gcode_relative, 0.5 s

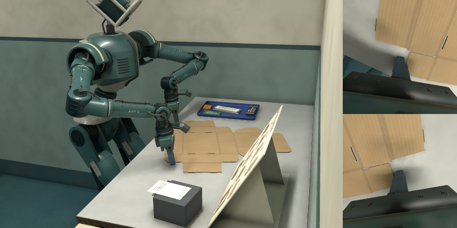R 472 -273 14, 17 7 -98, 41 -91 1, 0. L 303 111 14, 17 7 -98, 42 -91 1, 0. Base. Camera 1124 -1504 699, -44 83 -33, 89 46 -3

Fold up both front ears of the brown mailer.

T1 G91 G1 X1.8 Y12.8 Z6.9 A0.2 B-0.1 C0.4 S0.0
T2 G91 G1 X5.4 Y-11.3 Z5.5 A0.0 B0.0 C0.0 S0.3
